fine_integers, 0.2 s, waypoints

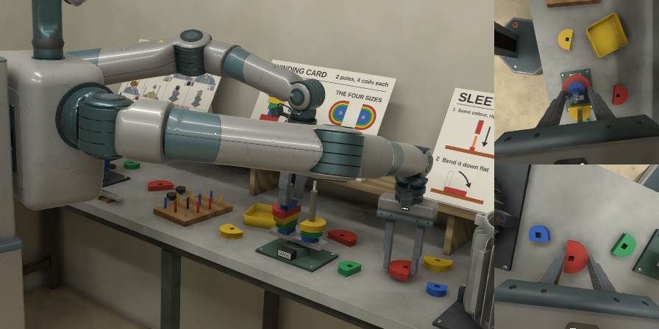R 718 -455 25, 0 0 -100, -45 89 0, 53. L 577 -210 146, -2 9 -100, 96 26 0, 55. Base. Camera -483 -1404 707, 58 76 -29, 80 -60 5
71803,-45499,2516,7218,-30567,-29,5298,57744,-20960,14638,-18635,-24386,-808,5514,0,0,0

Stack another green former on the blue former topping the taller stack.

71010,-44517,6062,9982,-29771,-49,4311,57775,-19875,20732,-18411,-24532,-802,5514,4,6,2
